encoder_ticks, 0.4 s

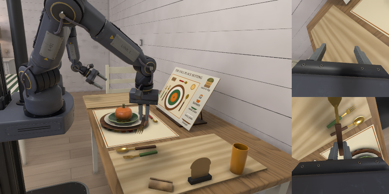R joints 52 31 42 105 -40 50 -52, 439 -329 172, 9 15 -98, -88 48 0, 13. L joints 40 28 -22 123 104 50 -27, 405 436 152, 81 -12 -57, -49 -67 -56, 79. Torso joints 536. Base. Camera 155 -1030 478, 37 89 -28, 93 -37 4
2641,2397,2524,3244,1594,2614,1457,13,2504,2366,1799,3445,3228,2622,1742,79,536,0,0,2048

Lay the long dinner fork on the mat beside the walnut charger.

2581,2413,2582,3273,1569,2663,1390,0,2504,2367,1799,3444,3228,2622,1742,79,537,0,0,2048
